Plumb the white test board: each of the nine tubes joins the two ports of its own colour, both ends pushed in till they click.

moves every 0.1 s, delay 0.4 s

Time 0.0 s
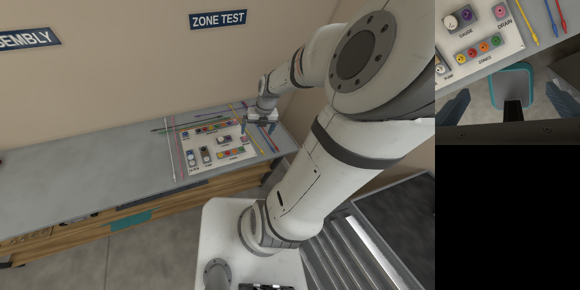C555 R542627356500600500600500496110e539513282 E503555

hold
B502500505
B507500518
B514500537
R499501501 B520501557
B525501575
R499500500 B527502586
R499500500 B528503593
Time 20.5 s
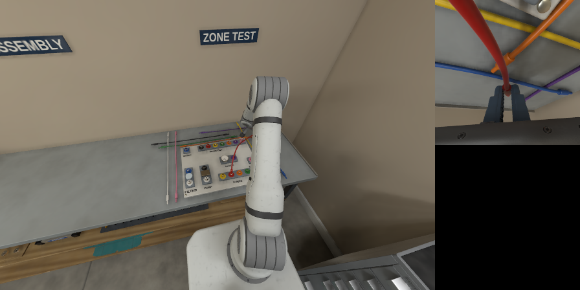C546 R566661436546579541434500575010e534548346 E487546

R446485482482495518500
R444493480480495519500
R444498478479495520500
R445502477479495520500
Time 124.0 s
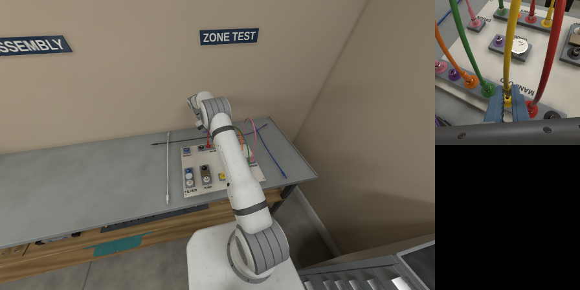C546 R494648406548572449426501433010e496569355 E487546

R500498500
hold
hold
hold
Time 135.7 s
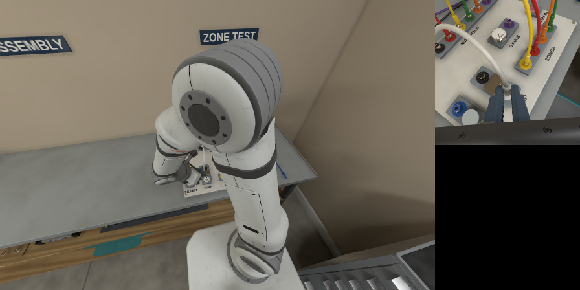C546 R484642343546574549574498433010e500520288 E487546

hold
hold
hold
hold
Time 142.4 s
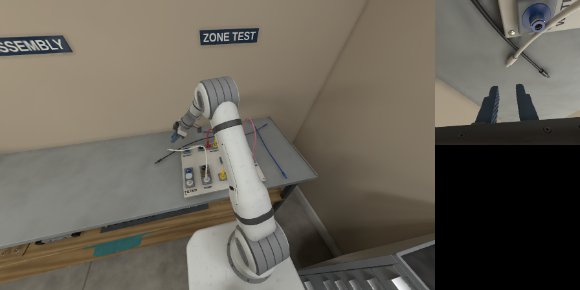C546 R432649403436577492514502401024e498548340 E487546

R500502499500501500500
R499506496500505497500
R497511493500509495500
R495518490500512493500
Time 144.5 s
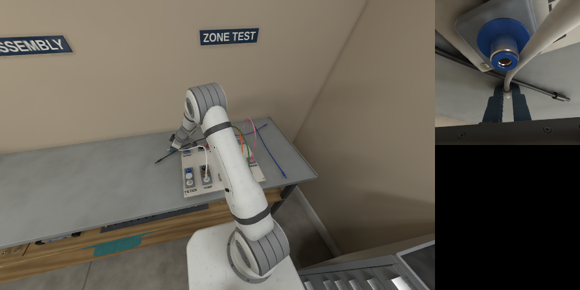C546 R427668400442581506489500401012e491552340 E487546

R501488497500500498500
R504474493500499496500
R509462484499496490500
R515462474498494483500
R520467465498493477500
R524474459499492473500
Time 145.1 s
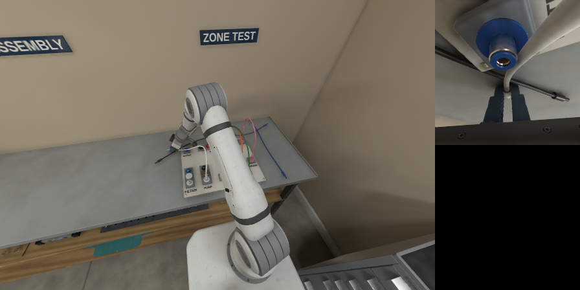C546 R427666399443582506489500401010e491550338 E487546

R523483455500492471500
R521491453501492470500
R520497452502491470500
R519499451502491471500
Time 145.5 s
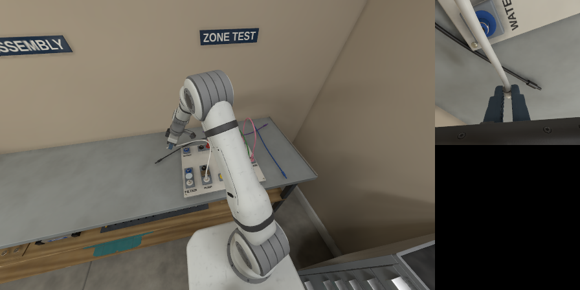C546 R433651389462592501497500400010e493539327 E487546

R521499453503491471500
R524496456504490471500
R529492461506489472500
R533490465507489473500
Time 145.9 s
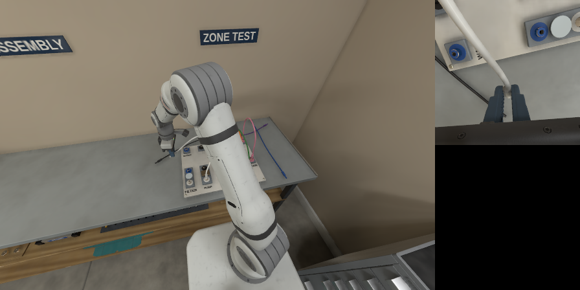C546 R442646370502600501510501400010e490532313 E487546

R534495470507489476500
R532502476506490479500
R522512485504493485500
R511518493502497492500
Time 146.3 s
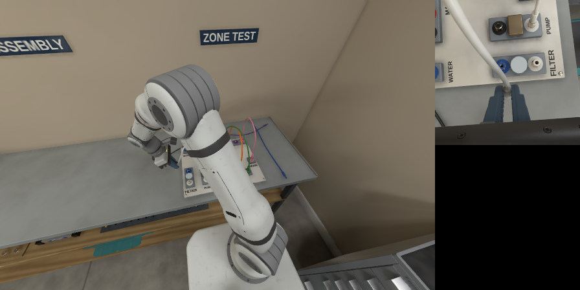C546 R452644352541590511525501403010e485530303 E487546

R504513498
R501505499
hold
hold
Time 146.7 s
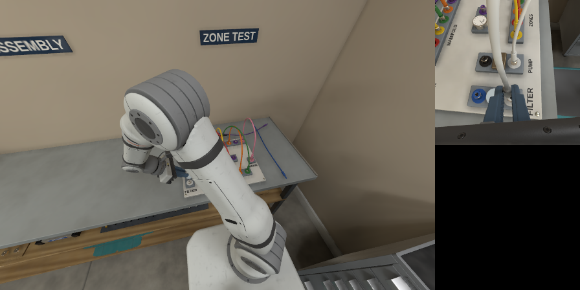C546 R465645342563573526538500408010e480531297 E487546

hold
hold
hold
hold
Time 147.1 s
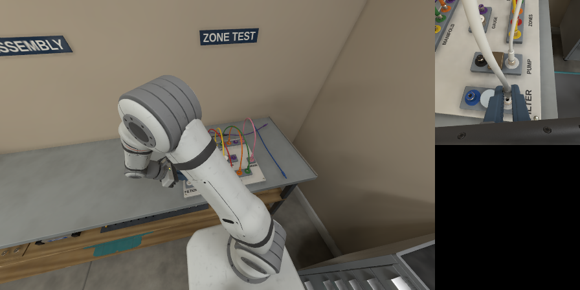C546 R466648341565571527539500408010e477532298 E487546

hold
hold
hold
R499503501
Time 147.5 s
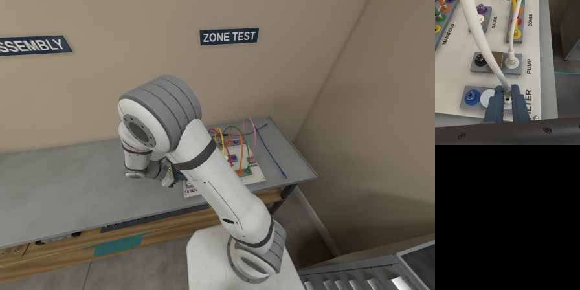C546 R466648341565571527539500408010e478532298 E487546

R499507502
R499508502
R500506501
R500506500
R500506500
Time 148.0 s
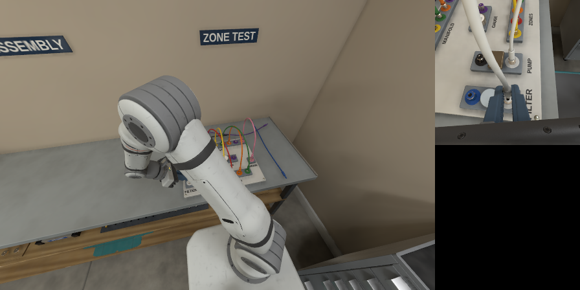C546 R465649341565572527539500408010e477533298 E487546

R500506500
R500505500
hold
hold
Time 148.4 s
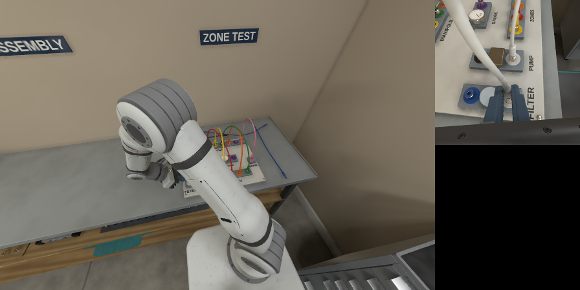C546 R465652342565571527539500408010e475534300 E487546

hold
R500505500
R501509500
R501512500500500501500
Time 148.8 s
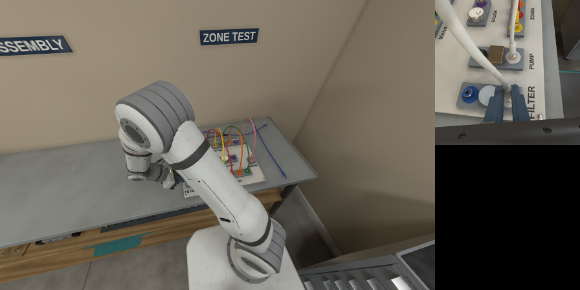C546 R465654342565571527539500408010e474535300 E487546

R502515501
R502515501499500502500
R502514501
hold
R502513501
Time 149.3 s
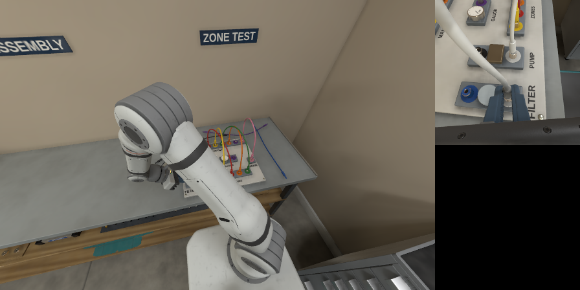C546 R465655342565571528539500408010e473536301 E487546

R501506501498500502500
R500500500
R500499500499500501500
hold
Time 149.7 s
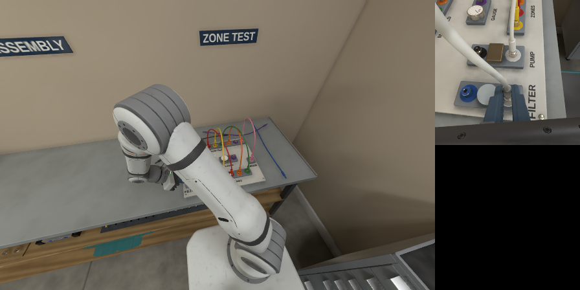C546 R465656342565570528539501408010e472537302 E487546

hold
hold
R500499500500500500514
hold
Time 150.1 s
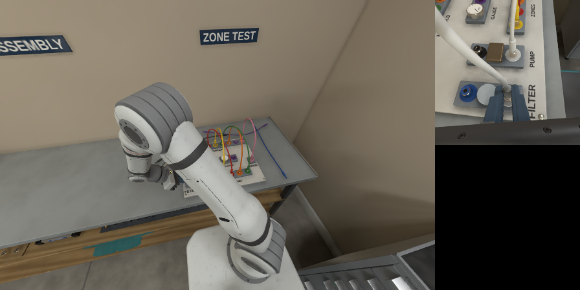C546 R465656341565571527539500408010e473536301 E487546

R500500500
hold
hold
hold
hold
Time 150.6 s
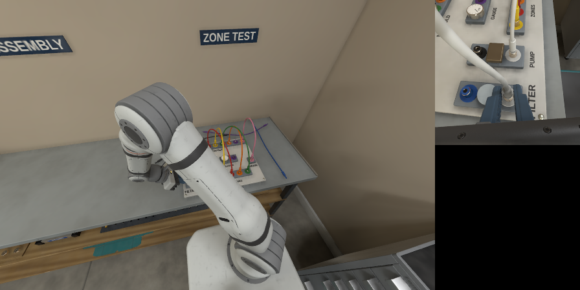C546 R465656342565571527539500408021e473536301 E487546

hold
R491491496500500500497
R480482492500499501500
R471477493497498505500
R467478500493498510500
R469486512487496517500
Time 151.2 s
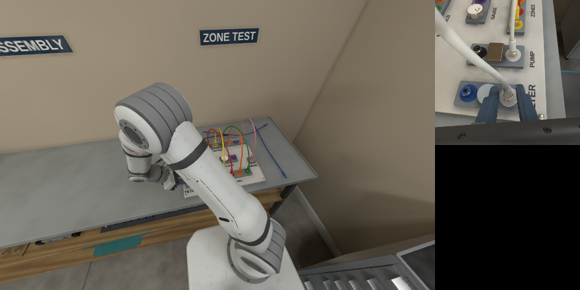C546 R465655341565571527539500408024e473536301 E487546

R473495522483494523500
R475501528481493527500
R475504531481493528500
R472506533482493527500
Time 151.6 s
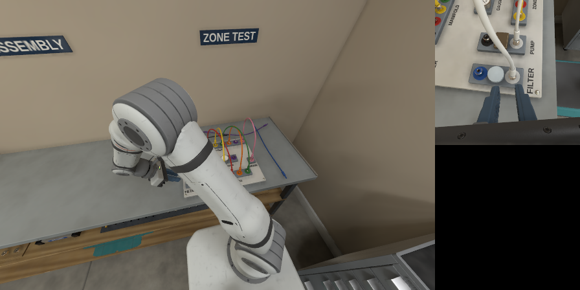C546 R452647340556579523542497409021e476533297 E487546

R470507535482493527500
R469508536482493527500
R469507537482493527500
R472505536481493528500
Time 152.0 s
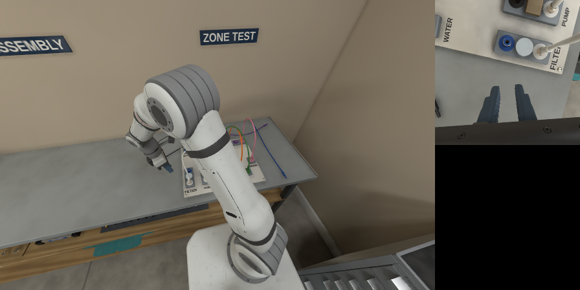C546 R441647352520598502553491415021e485530304 E487546

R476504534481493528500
R480506531483493526500
R482510525485494523500
R486515515489496516500
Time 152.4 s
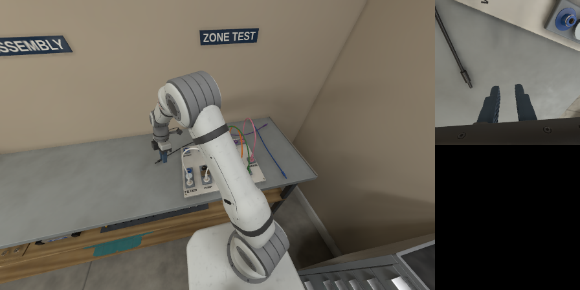C546 R428650368483595476564492423021e486538320 E487546

R491517507493497509500
R495511501497499504500
hold
hold
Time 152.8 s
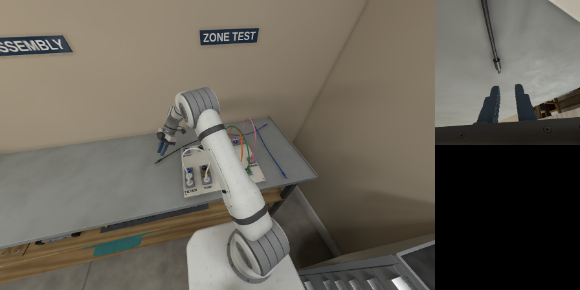C546 R419653380455575452572499431021e486555340 E487546

R500500499500500500500
R500502499
R498508498500501500500
R495515497500502500500
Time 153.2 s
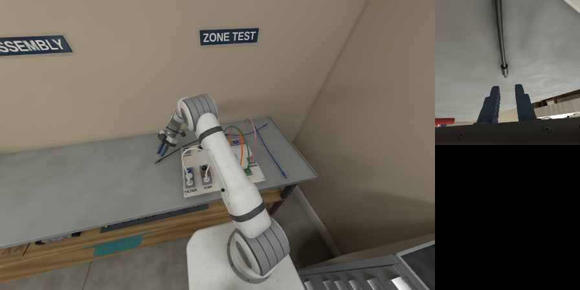C546 R417657381452571448573500432021e484562345 E487546

R494520496
R494520496500501500500
R496516496
R498511497
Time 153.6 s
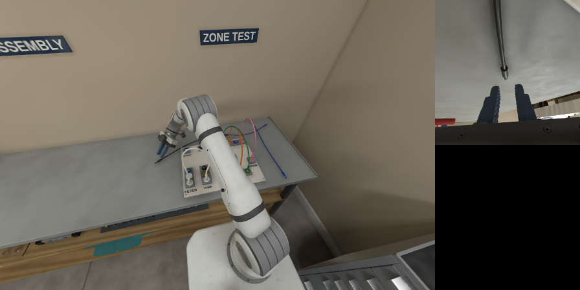C546 R417659380451571449572500431021e484563345 E487546

R500505499
hold
R500503500
hold
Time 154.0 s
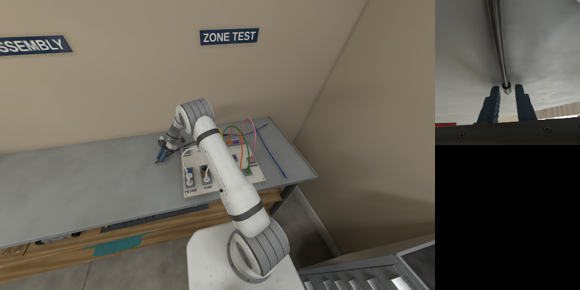C546 R415667379451571449572500430021e482567346 E487546

R500503500500500500479
hold
hold
hold
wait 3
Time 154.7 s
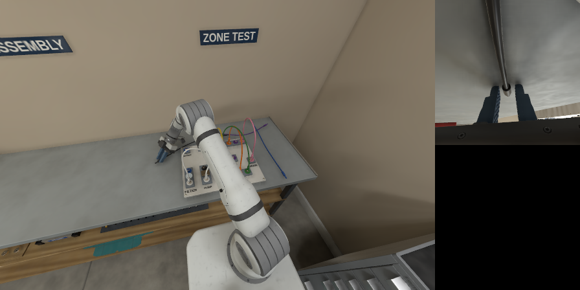C546 R415667379451570449572500430020e481568347 E487546

hold
R497490501504501497500
R496477501507501494500
R494469500512500488500
R493471501517501483500
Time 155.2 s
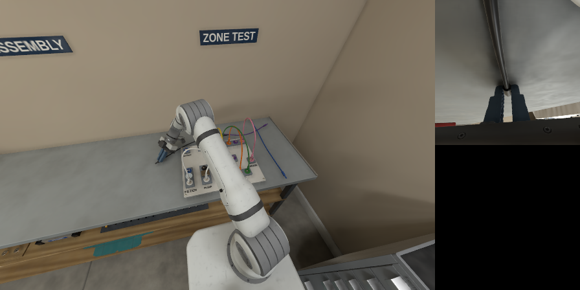C546 R415667379451570449572499430010e481568347 E487546

R491476501519501480500
R492480501520502480500
R493484502520502479500
R493486502520502479500
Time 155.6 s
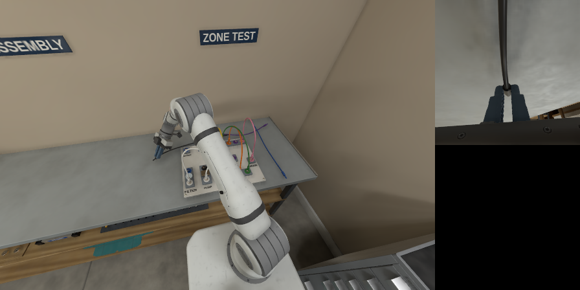C546 R413658379460582459571500430010e481560341 E487546

R494488502520503479500
R496488503520504479500
R499490503519505478500
R501491503518506478500
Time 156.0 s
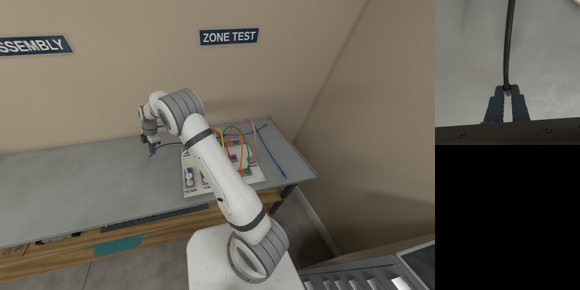C546 R410650380487598486569499428010e476551328 E487546

R504491504518508478500
R510490505517510478500
R519491506514514479500
R528491506511518480500
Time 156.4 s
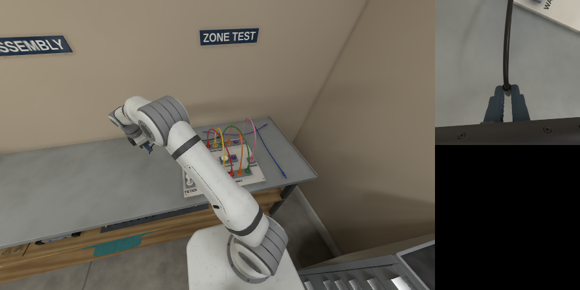C546 R408645381518597514565500424010e467552320 E487546

R540491505507521484500
R549491502504523489500
R554492497502523494500
R555495492501522496500
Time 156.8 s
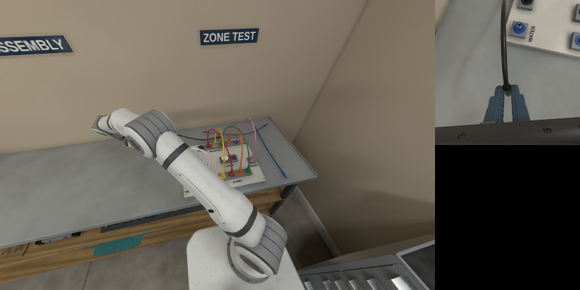C546 R414641383550582529551500414010e458560317 E487546

R554497487500520498500
R553498484500518499500
R551499481500517500500
R549501478499516500500
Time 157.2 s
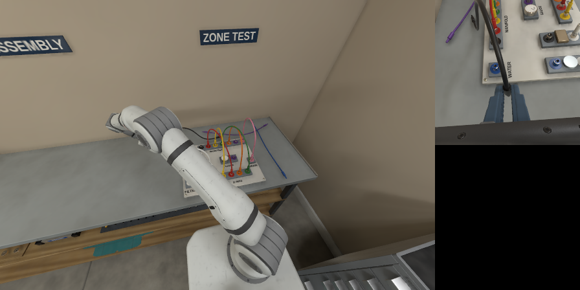C546 R435638383568572514520500402010e461560322 E487546

R548504477499514500500
R547508476500513500500
R542513477500511500500
R535518480500509500500
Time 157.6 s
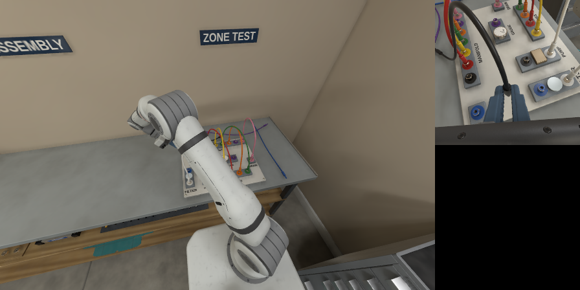C546 R457637376571571495493500400010e472550323 E487546

R522520487500506500500
R511520493
R504513497500501500500
hold
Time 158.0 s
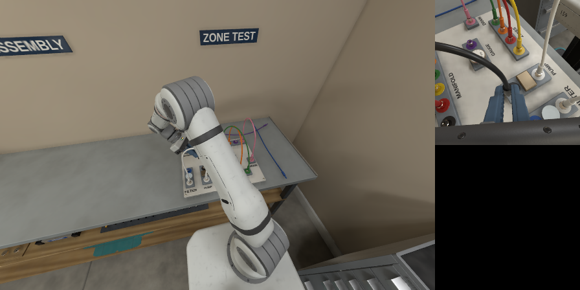C546 R476642366569571483475500403010e482541322 E487546

R500499500500500501500
hold
hold
hold
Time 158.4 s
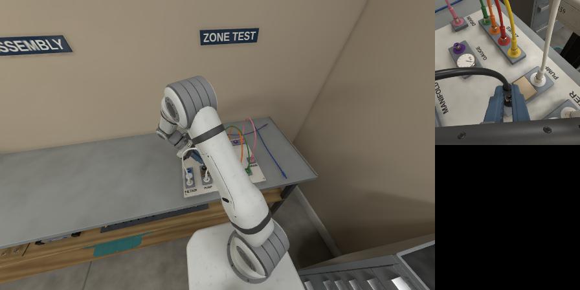C546 R481648363568570480471500404010e484542324 E487546

hold
hold
hold
hold
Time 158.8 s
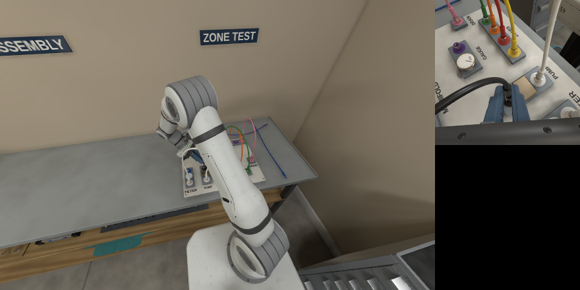C546 R481648363567571480471500404010e484541324 E487546

hold
hold
hold
hold
